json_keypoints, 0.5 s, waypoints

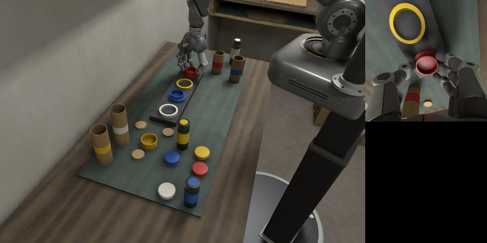R 566 4 70, 2 -1 -100, 100 -7 2, 54, tips 0 -38 176, 30 30 177, 0 40 179, -30 30 177. Base. Camera -109 875 720, 47 -58 -67, -75 -67 5
{"arm": {"points": [563.7, 4.6, 189.7, 528.9, 6.6, 69.0, 603.1, 1.3, 70.5], "thumb": [0.0, -37.5, 175.7], "index": [30.3, 30.5, 177.5], "middle": [0.0, 40.2, 178.7], "ring": [-30.3, 30.5, 177.5]}, "base": [0.0, 0.0, 0.000]}

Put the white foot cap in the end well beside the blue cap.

{"arm": {"points": [564.2, 3.5, 205.5, 519.3, 6.2, 84.6, 613.9, -0.5, 86.5], "thumb": [0.0, -49.4, 175.7], "index": [30.3, 46.4, 178.5], "middle": [0.0, 48.3, 177.6], "ring": [-30.3, 46.4, 178.5]}}
